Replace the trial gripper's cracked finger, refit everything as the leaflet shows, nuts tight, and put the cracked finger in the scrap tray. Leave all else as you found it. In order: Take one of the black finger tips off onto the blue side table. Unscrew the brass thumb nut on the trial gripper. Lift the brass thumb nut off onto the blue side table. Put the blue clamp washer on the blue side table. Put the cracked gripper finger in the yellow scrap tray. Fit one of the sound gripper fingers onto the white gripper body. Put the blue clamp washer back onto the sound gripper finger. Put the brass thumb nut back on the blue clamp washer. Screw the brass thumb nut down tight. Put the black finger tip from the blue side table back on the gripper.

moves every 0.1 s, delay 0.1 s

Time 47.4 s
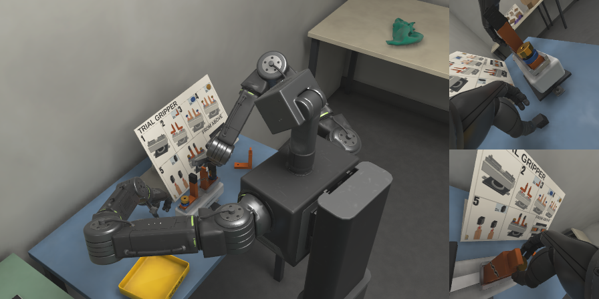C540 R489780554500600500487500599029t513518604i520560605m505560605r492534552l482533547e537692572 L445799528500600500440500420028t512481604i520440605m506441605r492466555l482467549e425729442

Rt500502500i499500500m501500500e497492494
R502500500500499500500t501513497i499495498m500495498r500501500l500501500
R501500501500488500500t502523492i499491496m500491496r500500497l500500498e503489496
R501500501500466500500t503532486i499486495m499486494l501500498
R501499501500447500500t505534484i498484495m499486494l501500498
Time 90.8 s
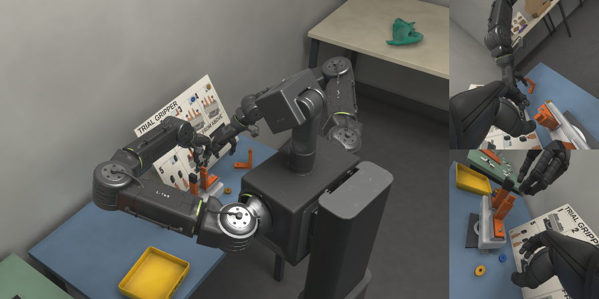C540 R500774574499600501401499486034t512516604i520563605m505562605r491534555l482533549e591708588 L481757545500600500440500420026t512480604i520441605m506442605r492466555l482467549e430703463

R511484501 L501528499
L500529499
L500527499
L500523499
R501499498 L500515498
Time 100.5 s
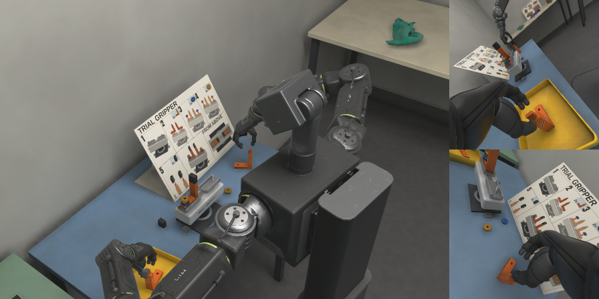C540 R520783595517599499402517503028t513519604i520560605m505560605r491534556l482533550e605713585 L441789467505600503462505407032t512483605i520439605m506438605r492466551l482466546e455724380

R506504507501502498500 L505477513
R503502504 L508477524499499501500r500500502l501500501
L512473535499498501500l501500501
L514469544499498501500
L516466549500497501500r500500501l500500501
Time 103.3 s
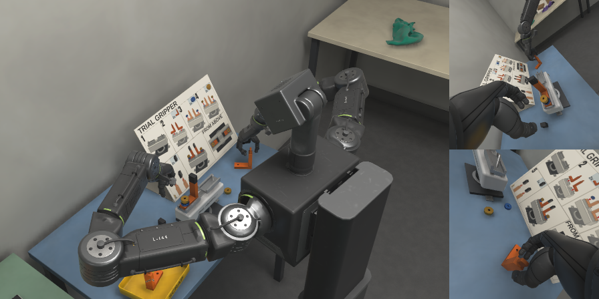C540 R523797599521598499402521505029t513519604i520560605m505560605r491534556l482533550e603717586 L455753510500600500470500404034t512484605i520437605m506437605r492466556l482467550e430711415

hold
R501501499
hold
hold
Rt501511500i498489500m498489500
hold
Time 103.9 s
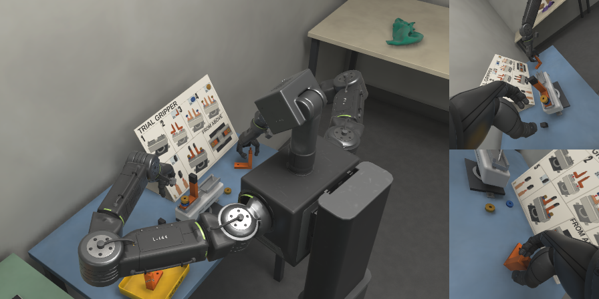C540 R524799599521598499402521505029t513519604i520560605m505560605r491534556l482533550e603719586 L455753510500600500470500404034t512484605i520437605m506437605r492466556l482467550e430710415

Ri498491500m499491500
Rt500504500
Rt500506499i499495499m500496499
Rt500509499i499494499m501495499
Rt500512498i499492498m501493499
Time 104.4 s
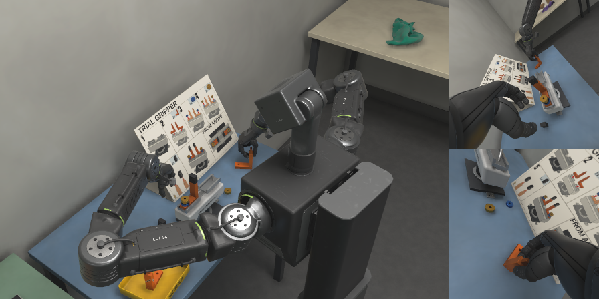C540 R524799599521598499402521505012t513526605i518551606m503550606r491534556l482533550e603719586 L455753510500600500470500404034t512484605i520437605m506437605r492466556l482467550e430710415

Rt500515497i499491497m501493498
Rt500517495i500491496m500493497
Rt501519493i500492496m500493495
hold
hold
hold
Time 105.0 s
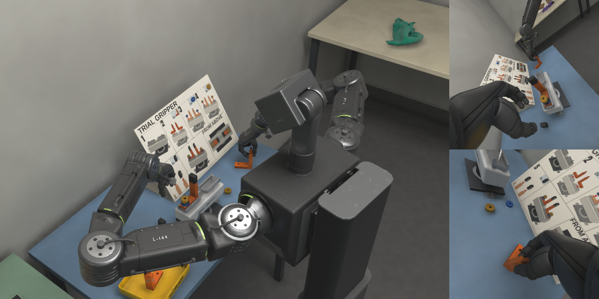C540 R524799599521598499402521505009t513528605i517550605m504550605r491534556l482533550e603719586 L455753510500600500470500404034t512484605i520437605m506437605r492466556l482467550e430710415

R500490499
R500480499500501500500
R500469500500507500500
R500464499500515500500
R498463496500522500500
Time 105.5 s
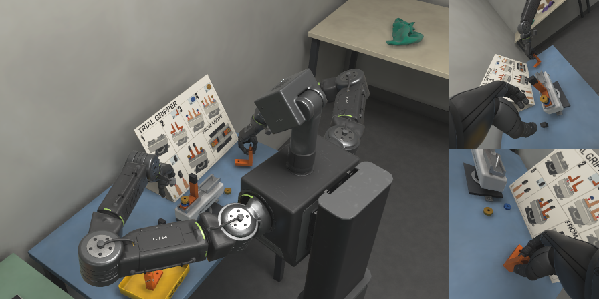C540 R523794599521598498402521508009t513529605i517551605m504550605r491534556l482533550e605718586 L455753510500600500470500404034t512484605i520437605m506437605r492466556l482467550e430710415

R495465491500526500500
R488470483500529500500
R481475475500531500500e481488505
R475478466500534500500e471485508
R472479461500536500500e460483509
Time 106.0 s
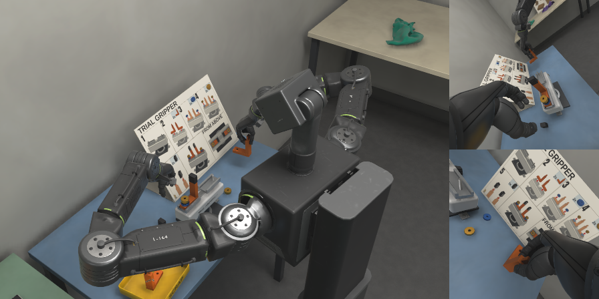C540 R520780594519598491413521545009t514529605i517551605m504550605r491534556l482533550e605713585 L455753510500600500470500404034t512484605i520437605m506437605r492466556l482467550e430710415

R470479458500538500500e449480508
R469478458500538500500e439469503
R469478458500538500500e431457495
R470478458500538500500e428448485
R470478457500539500500e427445474
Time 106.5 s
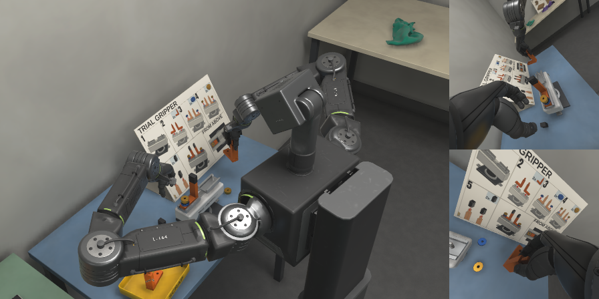C540 R506770576511598482451521585009t514529605i517551605m504550605r491534556l482533550e582702588 L455753510500600500470500404034t512484605i520437605m506437605r492466556l482467550e430711415

R471478457500539500500e429445463
R471478457500539500500e433448453
R471478458500538500500e440453445
R473480461500536500500e448462444
R475483465500533500500e457471446
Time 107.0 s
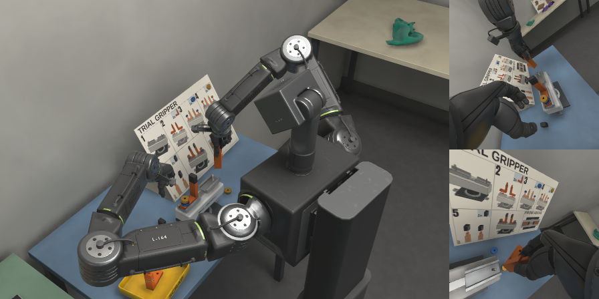C540 R491761558499598479507521598009t514529605i517551605m504550605r491534556l482533550e551678572 L454753509500600500470500404034t512484605i520437605m506437605r492466556l482467550e430710415

R481490472500529501500e466482455
R487499479500525501500e474494469
R493507487499520501500e480503483
R497511494499515500500
R500510498499510500500
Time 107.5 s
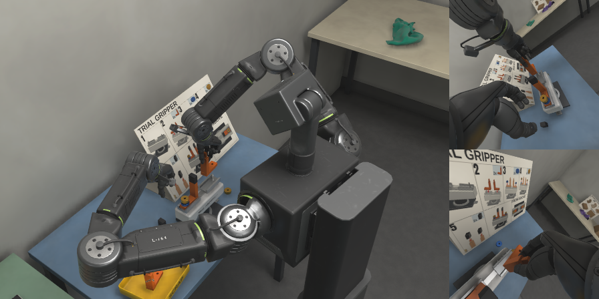C540 R482758546490598482548521585009t514529605i517551605m504550605r491534556l482533550e536671554 L454753509500600501470501404034t512484605i520437605m506437605r492466556l482467550e430710415

R501506499500506500500
hold
R502501499
R502500500
hold
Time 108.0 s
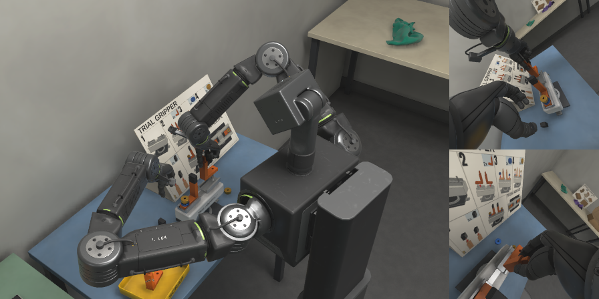C540 R481761545488598483556521580009t514529605i517551605m504550605r491534556l482533550e533672553 L454753509500600501470501404034t512484605i520437605m506437605r492466556l482467550e430710415

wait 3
R502499501
hold
hold
R502500500
hold
hold
R502503499501499500500
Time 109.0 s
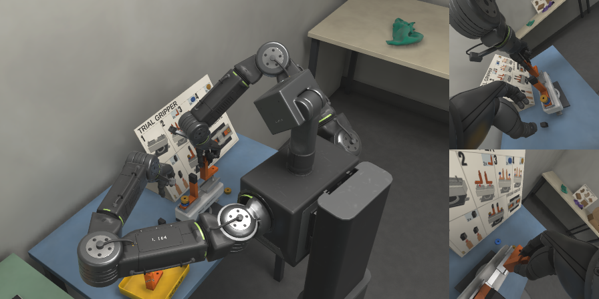C540 R482761546488598482556521580009t514529605i517551605m504550605r491534556l482533550e534672554 L454753509500600501470501404034t512484605i520437605m506437605r492466556l482467550e430710415

R501507498503498499500
R501509498503498499500
R501509498503498499500e493508500
R501507499e495508503
R502507500501499500500 L502499500
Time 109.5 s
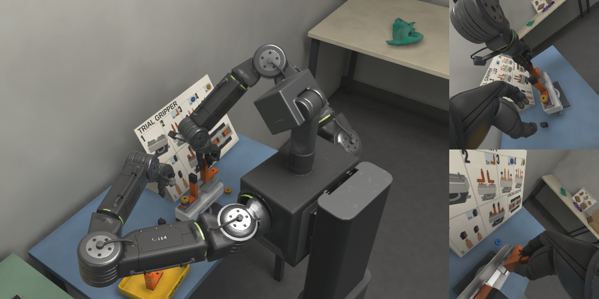C540 R482764545490598485555518582009t514529605i517551605m504550605r491534556l482533550e531674553 L454753509500600501470501404034t512484605i520437605m506437605r492466556l482467550e430710415

R502507500
R502507500e497509506
R501505500
R501503500
hold
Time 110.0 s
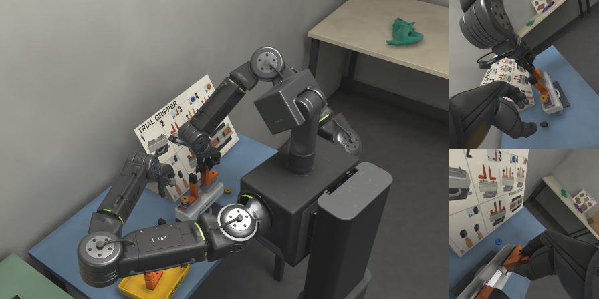C540 R482767545490599486554517583009t514529605i517551605m504550605r491534556l482533550e530677555 L454753509500600501470501404034t512484605i520437605m506437605r492466556l482467550e430710415

hold
hold
R501503500
R501507500499500500500
R501509500
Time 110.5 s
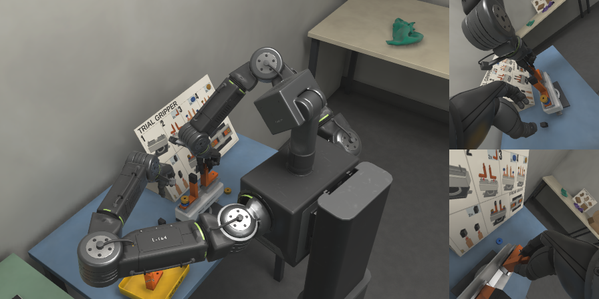C540 R482768545490599486554517582009t514529605i517551605m504550605r491534556l482533550e530677555 L454753509500600501470501404034t512484605i520437605m506437605r492466556l482467550e430710415

R502509500
R502508500
R502507500e497509505
R501505500e498509506
hold
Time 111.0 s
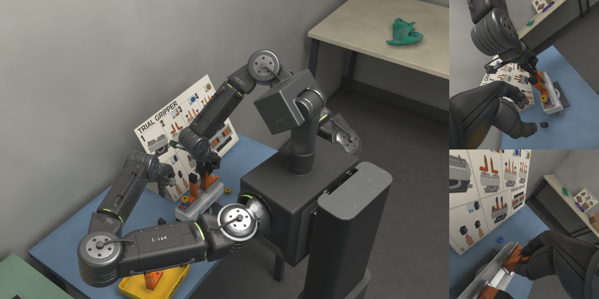C540 R482772545490598485554518582009t514529605i517551605m504550605r491534556l482533550e528680556 L454753509500600501470501404034t512484605i520437605m506437605r492466556l482467550e430710415

hold
hold
Rt499501500i500499500m500499500 L499508503500502500500t500499500m500501500
Rt500499500i500499500m500499500 L497519507500504500500t502484497i499507499m499507498r500500499l500500499
Ri500501500m500501500 L494534513500507500500t500497500i500502500m500502500r499500500l501500500
Rt500500499i500502500m500502500 L492546518500509500500t501488497i500506499m500506498r500500499l500500499
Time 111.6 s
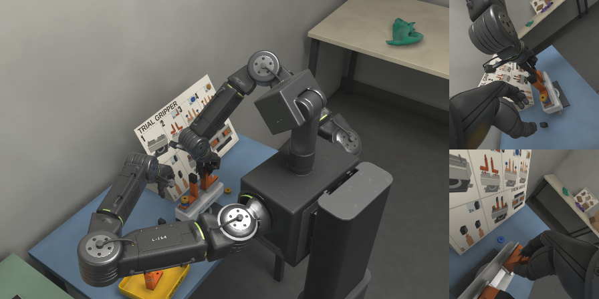C540 R482773545490598485554518582011t513527606i517551606m504550606r491534556l482533550e528681557 L454756510500600500468501405029t513481604i520439605m506439605r492466555l482467550e430711416

Rt500499500i500503500m500503500 L491554521500511501500t499505501i501500501m500499501r500500501l500500501
R502499500t500498500i499503500m500503500 L490558522500512501500
R502491500t500491500i500508500m500508500e502492495 L490559522500512501500e492520534
R502481500t499490499i501509500m501509500e505486493 L490559522501512500500e494522535
R502472499i502506500e508479489 L490557521501511501500
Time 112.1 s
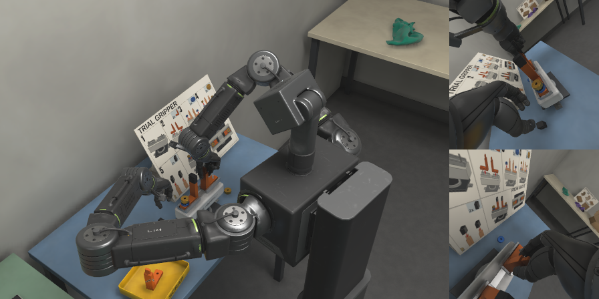C540 R482772545490598485554518582019t513524605i517556606m504555605r491534556l482533550e529681556 L449779519500600499453500412025t512479604i520441606m505441605r492466556l482467550e426719429

R502468499i502503500e510477488 L491553519501511501500
R501468500t500499500m501501500e510479489 L493543516501508501500r500500499
R501471501500499500500i501500500e510482489 L495531511501506501500
R501480504501490500500e511486495 L498516507
R501490508502479501500e512491501 L500506503
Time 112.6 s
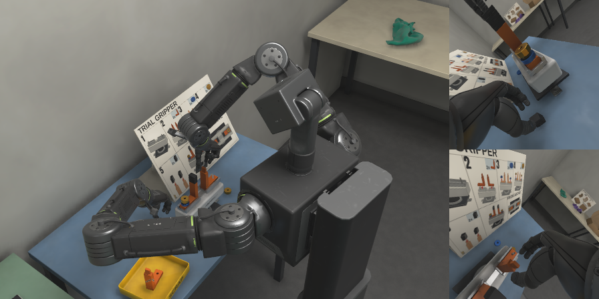C540 R482759545490598485554518582034t513516604i519563606m505562605r491534556l482533550e533671551 L445801527501600500441500420026t512480604i520441606m505441605r492466555l482467550e426729442

R501499511502469501500e513496510
R502505514503464502500e515501518
R502508515503462502500e517505523
R502509514503462502500e519513532
R501508514503462503500e522517536
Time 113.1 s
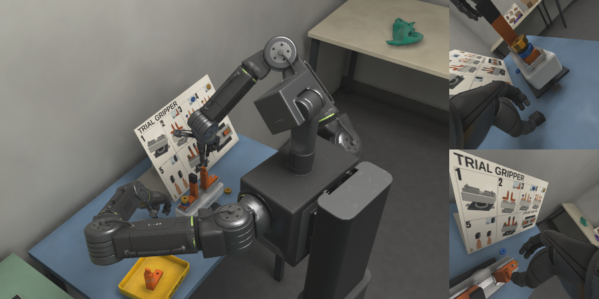C540 R482759550495599485513515598034t513516605i520562606m505562605r491534556l482533550e540669556 L445802528500600501440500420026t512480604i520441606m505441605r492466555l482467550e426730443

R501507514503462503500
R501508514503462503500
R502508514503462503500e527520531
R501508514503462503500e530525533
R501508514503462503500e533531535
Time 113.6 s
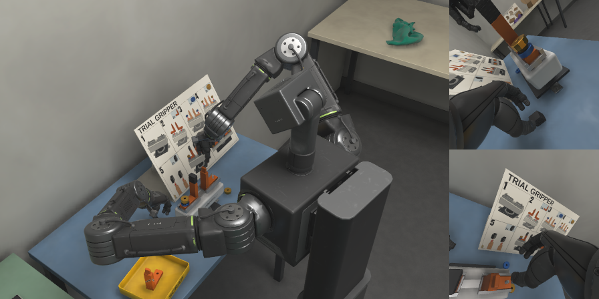C540 R482762557500599488455510589034t513516605i520562606m505562605r491534556l482533550e550675569 L445802528500600501440500420026t512480604i520441606m505441605r492466555l482467550e426730443

R502509514503462502500e534535533
R502508514503462502500e533534529
R502509514503462503500e530529522
R501510514502462503500e527528518
R501512512502462503500e523529515
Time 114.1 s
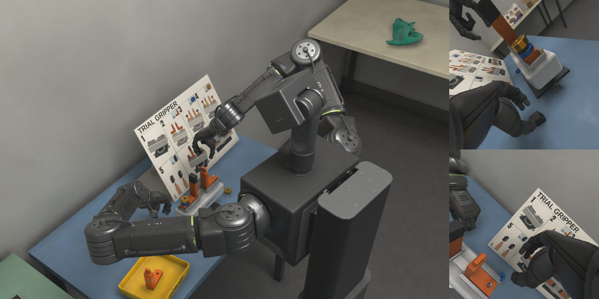C540 R482766563502600494413505548034t513516605i520562606m505562605r491534556l482533550e565689582 L445802528500600501440500420026t512480604i520441606m505441605r492466555l482467550e426729443

R501512511503462503500e518527512
R501514510503461503500e512523509
R501516509503463503500
R501521509502473502500
R501527508501485501500
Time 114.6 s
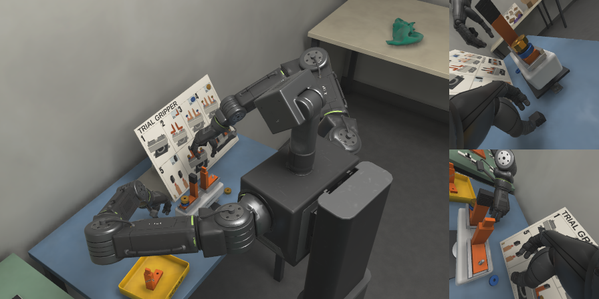C540 R482772568501600499400501492034t513516605i520562606m505562605r491534556l482533550e572700587 L445802528500600500440500420026t512480604i520441606m505441605r492466555l482467550e426730443

R501540507501494501500
R501552505e490535504
R501559502
R501559500500500500500
R501547499
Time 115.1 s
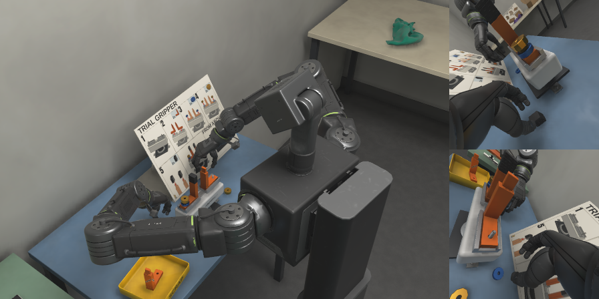C540 R482791571500600500402500478034t513516605i520562606m505562605r491534556l482533550e570712589 L445802528500600500440500420026t512480604i520441606m505441605r492466555l482467550e426730443

R501533499
R501518499
R501509499
hold
R501501499
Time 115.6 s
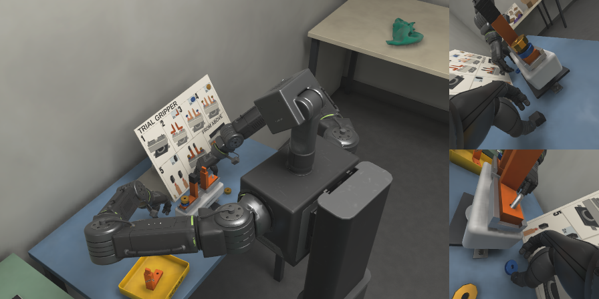C540 R482805571500600500402500478034t513516605i520562606m505562605r491534556l482533550e566721589 L445802528500600500440500420026t512480604i520441606m505441605r492466555l482467550e426730443

hold
hold
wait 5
R500507499
R500514498
R501518498
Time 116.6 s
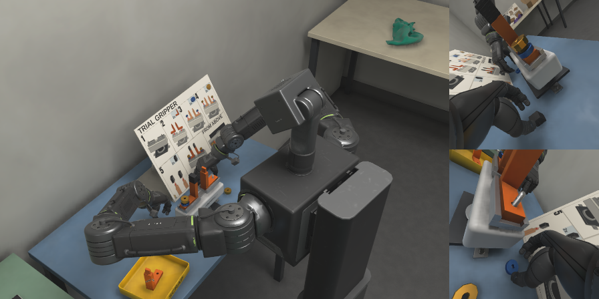C540 R482806571500600500402500478034t513516605i520562606m505562605r491534556l482533550e566722589 L445802528500600500440500420026t512480604i520441606m505441605r492466555l482467550e426730443

R501517499
R501512500
hold
R501501499
hold
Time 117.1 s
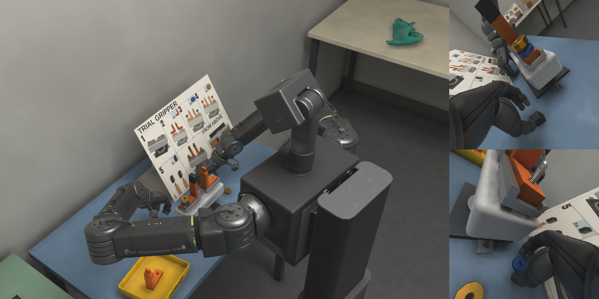C540 R482813571500600500402500478033t513516605i520562606m505562605r491534556l482533550e565726588 L445802528500600500440500420026t512480604i520441606m505441605r492466555l482467550e426730443

Rm500501500
Rt500503500i500496500m500497500
Rt500505500i500495500m500495500
hold
Rm500499499
Rt500508499i500495499m500497499r500500498l500500499
Rt501512497i500494498m500495498l501500498
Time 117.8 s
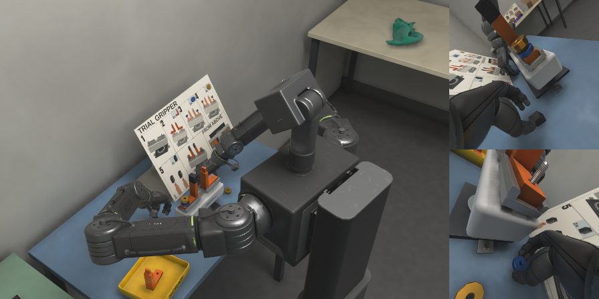C540 R482813571500600500402500478026t513520605i520558606m505558605r491534556l482533550e565726588 L445802528500600500440500420026t512480604i520441606m505441605r492466555l482467550e426730443

R501499499r500500497
R501491499i499495499m500495499l501500498
R501481499500502500500r500500498l500500498
R501466499500507500500t500506499i499497500m500496499r500500498l500500498
R501455499500512500500r500500498l500500498e513480504 L501499499
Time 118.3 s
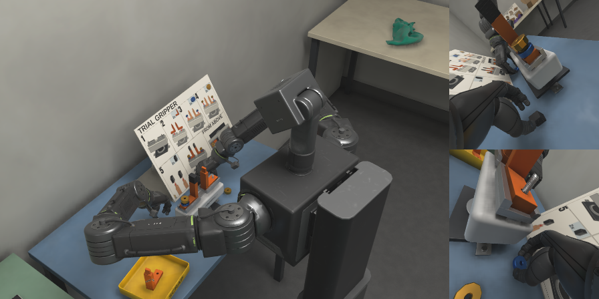C540 R482809571500600500402500480021t513522604i520556605m506557605r492534552l482533547e566725589 L445802528500600500440500420026t512480604i520441606m505441605r492466555l482467550e426730443

R502447497500516500500t500507499i500496499r500500498e517478503
R502445494500518500500r500500498l500500498e515480502
R506448486500518500500t500506499i500497499m500497499r500501498l500501498e514483501
R509454478500518500500t501505499i500499499m500498499l500501499e509484500
R512462469500517500500t501503499r500501500l500501500
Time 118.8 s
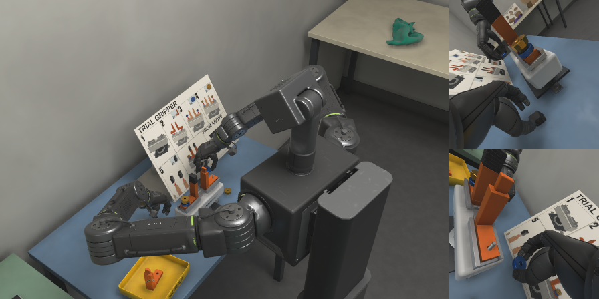C540 R483786568500600500400500504022t512521605i520555605m506557605r492534549l482534544e573716590 L445802528500600500440500420026t512480604i520441606m505441605r492466555l482467550e426730443

R514469465500516500500i500499500r500500501l500500502
R512478468500513500500t500505499i499498500r500500502
R510486475500510500500t500510498i499496499m499495499r500500501l500500501
R506495484500507499500i499495499r500501498l500501499
R504502491500505499500
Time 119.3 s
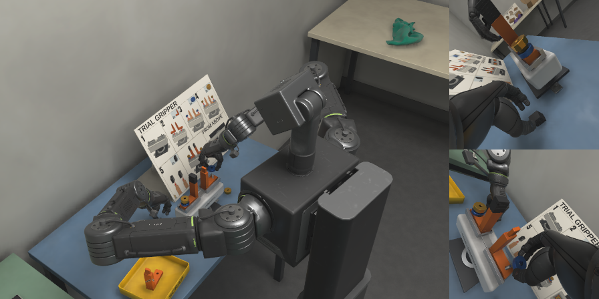C540 R488775556499600500403499526021t513522604i520556605m505557605r492535550l482534546e573712589 L445802528500600500440500420026t512480604i520441606m505441605r492466555l482467550e426730443

R502505496t500508498i500496499l500501498
R502505498500502500500t500505499i500498500m500497499
Rt500504499l501499500
Rr500500501l501499501
Rt500503499m500498499r500499502l501499502
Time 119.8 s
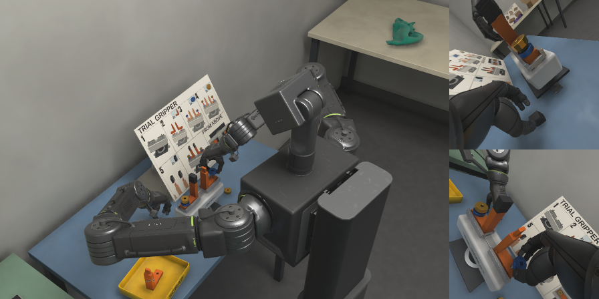C540 R488777554500600500405500530022t513521604i520556606m505557605r492536548l482534544e571714589 L445802528500600500440500420026t512480604i520441606m505441605r492466555l482467550e426730443

Ri500499499r500499502
Rt500503500r500499502l500500502
Rt500505499
Rt500507499i499497500m500497499
R501500499t500508499m500496499r500501499l500500499
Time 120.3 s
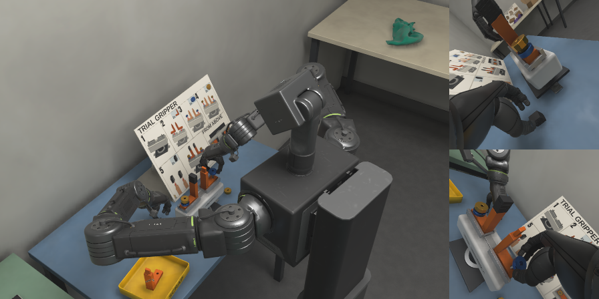C540 R488777554500600500404500530022t513521604i520556605m505557605r492534551l482534547e571714589 L445802528500600500440500420026t512480604i520441606m505441605r492466555l482467550e426730443

R501502499r500501498l500500498
R500505499t500506499
R500505499t500504499i500498499m501497499
R501505499
R501505499r500500501l500500501
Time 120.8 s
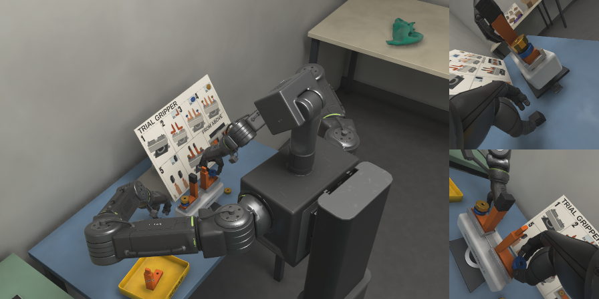C540 R488778554500600500404500530022t513521605i520555605m505556605r492535549l482534545e571714589 L445802528500600500440500420026t512480604i520441606m505441605r492466555l482467550e426730443

R501505499t500504499i500499500m500498499
R501504499t500503499r500499502l501500502
R501502500m499499500
Rt500502500i500499500r500499502
Rt500505499m500497499
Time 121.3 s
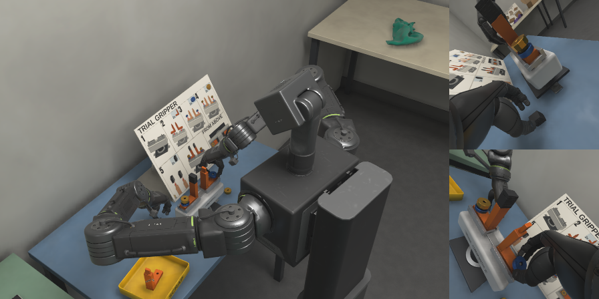C540 R488780554500600500404500530023t513521604i520556605m505557605r492534551l482534547e570716589 L445802528500600500440500420026t512480604i520441606m505441605r492466555l482467550e426730443

Ri499498499r499500500
hold
Rl500500499
R501500499t501506499i500497500m500496499r500501499
R501505499t501508499r500501498
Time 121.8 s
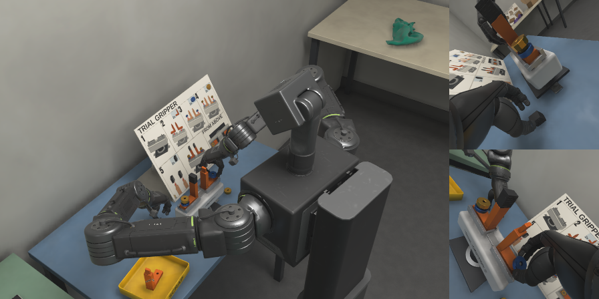C540 R488780554500600500404500530022t513521604i520556605m505556605r491534552l482534547e571716589 L445802528500600500440500420026t512480604i520441606m505441605r492466555l482467550e426730443

R501509499l500500498
R501508499t500506499r500501498
Rt500505499i499498499m500497499r500500499l500500499
Rl500500501
Rt500504499r500500501
Rt500503499i500499500m500498499r500500502
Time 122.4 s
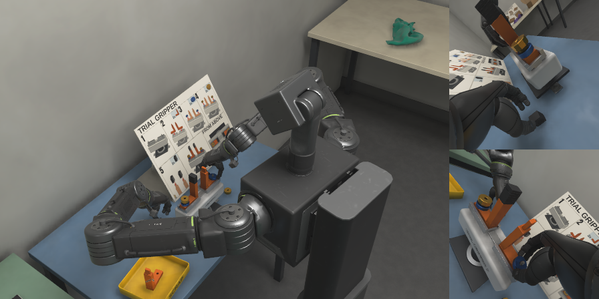C540 R488783554500600500405500530022t513521605i520555605m506556605r492535549l482534545e570718589 L445802528500600500440500420026t512480604i520441606m505441605r492466555l482467550e426730443

Rt500502500m500498500r500500501
Rt500501500m500499500
Rt500500501i500501500m500501500r500500499l500500499
Rt500499500i500502500
Rt500499500i500503500m500502500r500500499
Rt500498499i500504500m500503500
Rt500496499i500507500m500505500r500500501l500500501
Rl501499502
Rt500498500r500500502l501499503
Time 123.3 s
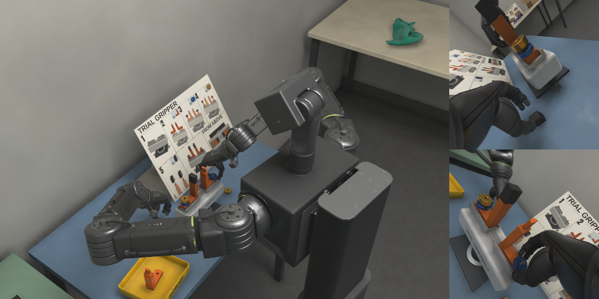C540 R488783554500600500404500530029t512518605i520559605m506560605r492535550l481534545e570718589 L445802528500600500440500420026t512480604i520441606m505441605r492466555l482467550e426730443

hold
R501498500r500500502l500499502
R501491500l500500501
R501483500r500500502l500500502e502487500
R501479500e501483499
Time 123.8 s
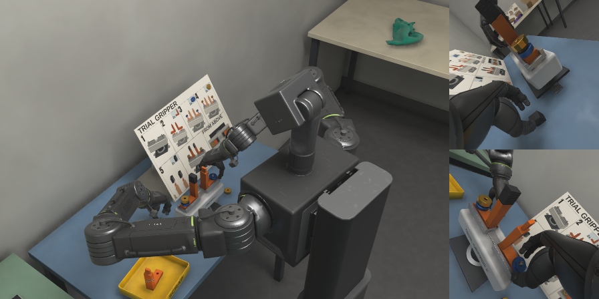C540 R488781554500600500404500530034t512516604i520563605m506563605r492535553l482533549e570717589 L445802528500600500440500420026t512480604i520441606m505441605r492466555l482467550e426730443

R502480500e502485499
R506487503499501500500r500500501
R511496508
R519505516500502500500r500499501
R526512521500502500500
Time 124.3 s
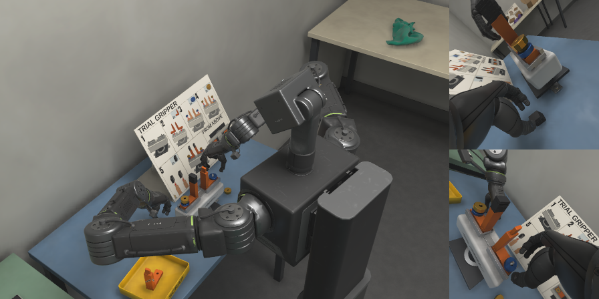C540 R491776556500600500405500530034t512516604i520563605m506563605r492535555l482533550e574712589 L445802528500600501440500420026t512480604i520441606m505441605r492466555l482467550e426730443

R528519522500503500500
R525525519
R517534513500503499500
R510540508e502521499
R505547503500503500500e495523500
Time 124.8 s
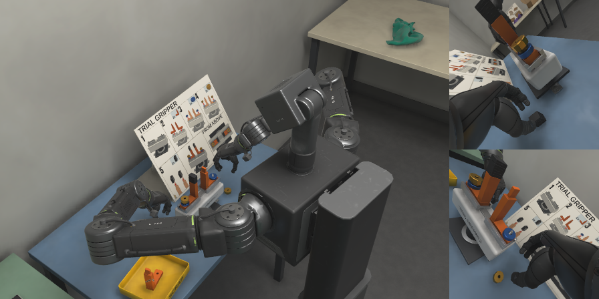C540 R501786564500600500406500534034t512516604i520563605m506563605r492534555l482533550e587718590 L445802528500600500440500420026t512480604i520441606m505441605r492466555l482467550e426730443

R502548500500503500500
R501540499
R501528499
R501516499501501501500
R501508499
